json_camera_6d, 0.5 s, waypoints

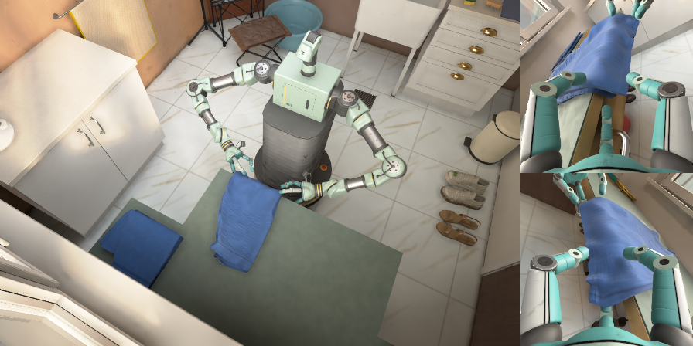R -70 -1 1593, 55 81 -20, -80 45 -39, 57, tips 0 -37 146, 31 18 146, -31 18 146. L 114 97 1544, -98 10 19, 5 -75 66, 67, tips 0 41 146, 36 -20 146, -36 -20 147. Base. Camera 2183, 0 -49 -87
{"right": {"position": [-0.070, -0.001, 1.593], "rotation": [0.226, -0.372, -0.901, -0.803, 0.452, -0.388], "gripper": 0.057, "thumb": [0.000, -0.037, 0.146], "index": [0.031, 0.018, 0.146], "middle": [-0.031, 0.018, 0.146]}, "left": {"position": [0.114, 0.097, 1.544], "rotation": [-0.207, -0.649, -0.732, 0.048, -0.754, 0.655], "gripper": 0.067, "thumb": [0.000, 0.041, 0.146], "index": [0.036, -0.020, 0.146], "middle": [-0.036, -0.020, 0.147]}, "base": [0.000, 0.000, 0.000]}

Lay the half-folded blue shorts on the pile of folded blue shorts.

{"right": {"position": [-0.069, -0.015, 1.584], "rotation": [0.089, -0.271, -0.958, -0.817, 0.530, -0.226], "gripper": 0.052, "thumb": [0.000, -0.035, 0.146], "index": [0.029, 0.017, 0.146], "middle": [-0.028, 0.016, 0.146]}, "left": {"position": [0.114, 0.097, 1.545], "rotation": [-0.207, -0.649, -0.732, 0.048, -0.754, 0.655], "gripper": 0.066, "thumb": [0.000, 0.041, 0.146], "index": [0.035, -0.020, 0.146], "middle": [-0.036, -0.021, 0.147]}, "base": [0.000, 0.000, 0.000]}
